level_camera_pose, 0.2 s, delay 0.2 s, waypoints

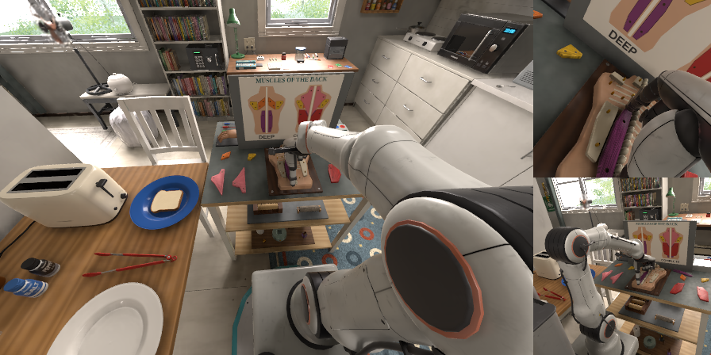R 100 550 539, 2 100 0, -9 0 100, 93, tips 22 -10 176, 21 145 177, 9 63 91, -15 60 81, -31 59 74. Base. Camera 1392, 0 75 66, 100 0 0
R525638385502600500491500600093t500500500i500500500m500500500r500500500l500500500 B500500500

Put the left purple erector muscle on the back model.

R525638385501600500492500600078t500505501i500495501m500499501l501499502
